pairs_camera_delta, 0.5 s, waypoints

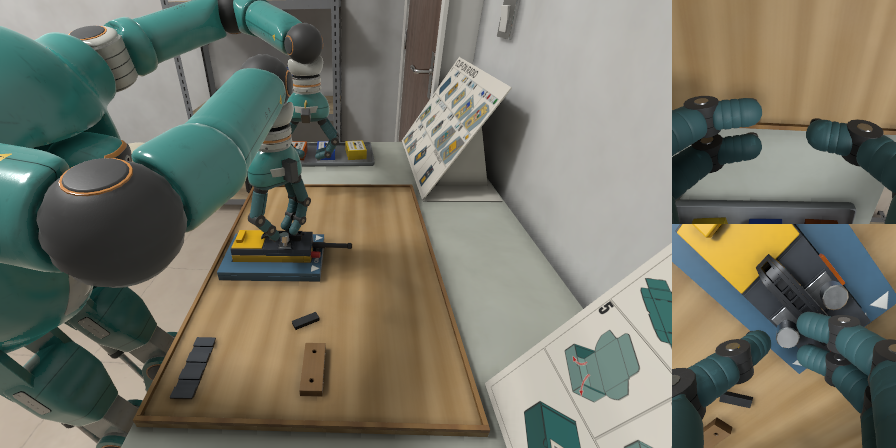R -92 7 616, 2 84 54, 67 -41 62, 16, tips 0 -17 146, 12 16 147, -12 16 147. L -58 -150 825, 1 84 54, -100 -1 4, 25, tips 0 21 129, 12 -20 131, -12 -20 130. Base. Camera 430, -2 -84 -54

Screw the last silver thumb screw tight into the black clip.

R: position x=+2 y=+0 z=+0 rotation rx=-1.0 ry=-52.9 rz=-33.6 grip=+1 thumb thumb_x=+0 thumb_y=+0 thumb_z=-1 index index_x=+0 index_y=+0 index_z=+0 middle middle_x=+0 middle_y=+0 middle_z=+0 | L: position x=+0 y=+0 z=+0 grip=+1 thumb thumb_x=+0 thumb_y=+0 thumb_z=+0 index index_x=+0 index_y=+0 index_z=+0 middle middle_x=+0 middle_y=+0 middle_z=+0
